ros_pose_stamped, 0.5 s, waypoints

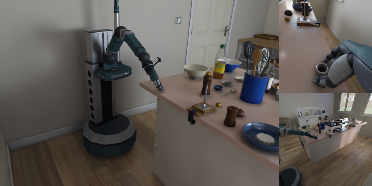R 774 -105 16, 36 36 -86, 71 -71 0, 29, tips 15 16 124, 15 77 125, 6 44 74. Base. Camera 1668 -1135 578, -67 62 -41, 68 74 2
pose: {position: {x: 0.7738, y: -0.1055, z: 0.0158}, orientation: {x: -0.891, y: -0.371, z: -0.241, w: 0.100}}
gripper: {position: 0.0288}
thumb: {thumb_x: 0.0152, thumb_y: 0.0165, thumb_z: 0.1243}
index: {index_x: 0.0154, index_y: 0.0768, index_z: 0.1253}
middle: {middle_x: 0.0062, middle_y: 0.0438, middle_z: 0.0744}
base: {forward: 0.0000, left: 0.0000, turn_left: 0.000}

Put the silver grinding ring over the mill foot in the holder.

pose: {position: {x: 0.7740, y: -0.1054, z: 0.0159}, orientation: {x: -0.891, y: -0.371, z: -0.241, w: 0.100}}
gripper: {position: 0.0166}
thumb: {thumb_x: 0.0153, thumb_y: 0.0247, thumb_z: 0.1243}
index: {index_x: 0.0155, index_y: 0.0672, index_z: 0.1253}
middle: {middle_x: 0.0062, middle_y: 0.0439, middle_z: 0.0745}
